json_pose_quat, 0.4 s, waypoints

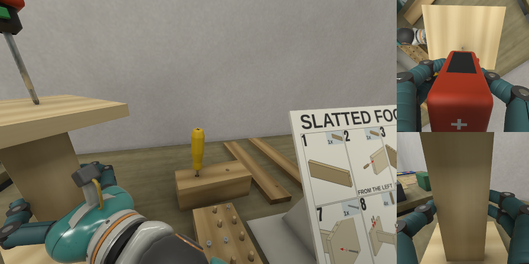R 380 228 896, 49 87 1, 87 -49 0, 63, tips 0 -42 145, 12 38 146, -12 38 146. L 400 225 1179, -3 0 -100, 53 85 -1, 35, tips 0 24 143, 12 -27 146, -12 -27 146. Base. Head 0 22. Camera 200 0 1068, 93 0 -37, 0 -100 0
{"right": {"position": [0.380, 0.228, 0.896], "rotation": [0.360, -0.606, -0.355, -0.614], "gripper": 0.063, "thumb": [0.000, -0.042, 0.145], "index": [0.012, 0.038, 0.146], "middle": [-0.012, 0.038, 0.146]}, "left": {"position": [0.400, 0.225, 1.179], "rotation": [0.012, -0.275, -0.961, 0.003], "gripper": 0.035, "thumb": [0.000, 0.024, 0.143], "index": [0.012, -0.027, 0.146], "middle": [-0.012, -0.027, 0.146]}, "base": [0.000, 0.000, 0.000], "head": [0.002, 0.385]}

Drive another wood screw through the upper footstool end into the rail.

{"right": {"position": [0.381, 0.228, 0.896], "rotation": [0.365, -0.603, -0.360, -0.611], "gripper": 0.048, "thumb": [0.000, 0.009, 0.123], "index": [0.012, -0.006, 0.131], "middle": [-0.012, -0.005, 0.132]}, "left": {"position": [0.400, 0.226, 1.199], "rotation": [0.015, -0.282, -0.959, 0.000], "gripper": 0.020, "thumb": [0.000, -0.020, 0.116], "index": [0.012, 0.012, 0.129], "middle": [-0.012, 0.012, 0.129]}}
